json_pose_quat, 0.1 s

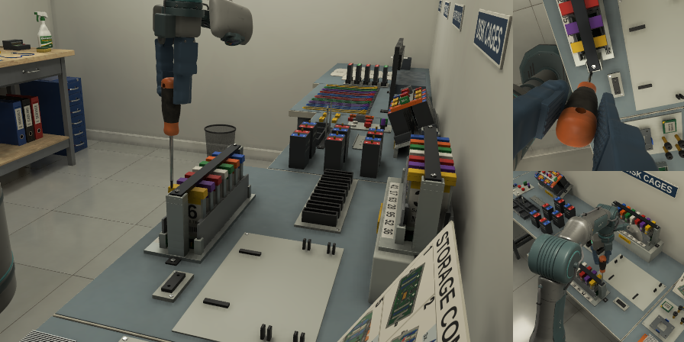R 433 295 1169, -3 -6 -100, 96 -26 -1, 31. Base. Camera 1000 -356 1343, -50 80 -34, 84 54 2
{"arm": {"position": [0.433, 0.295, 1.169], "rotation": [0.014, 0.794, 0.607, -0.029], "gripper": 0.031}, "base": [0.000, 0.000, 0.000]}

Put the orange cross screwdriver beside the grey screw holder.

{"arm": {"position": [0.426, 0.287, 1.157], "rotation": [0.049, 0.704, 0.702, -0.094], "gripper": 0.000}}
